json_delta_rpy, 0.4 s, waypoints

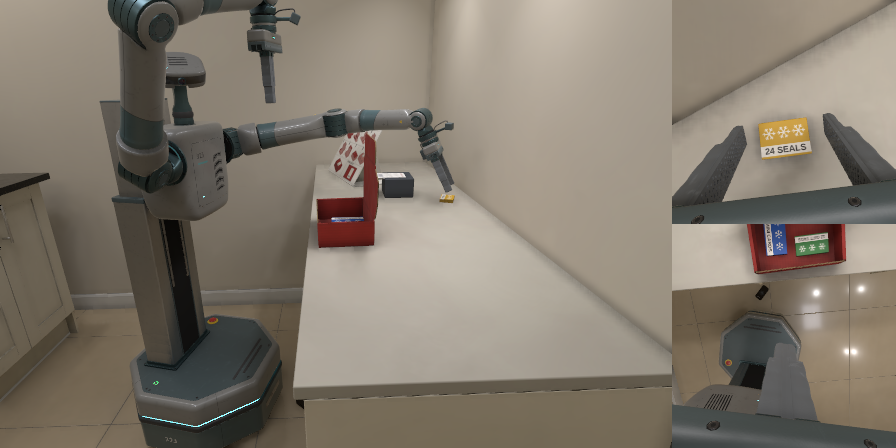R 400 -100 1239, 2 0 -100, 1 -100 0, 0. L 914 280 919, 45 -5 -89, -13 -99 0, 89. Base. Camera 829 -1157 1274, -22 92 -34, 97 22 -2

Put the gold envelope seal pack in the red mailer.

{"right": {"position": {"x": 0.0, "y": 0.2, "z": 0.0}}, "left": {"position": {"x": 0.8, "y": -0.2, "z": -39.0}, "rotation": {"roll": -0.2, "pitch": -0.4, "yaw": -0.3}, "grip": 0.65}, "base": {"forward": 0.0, "left": -0.1, "turn_left": 0.0}}
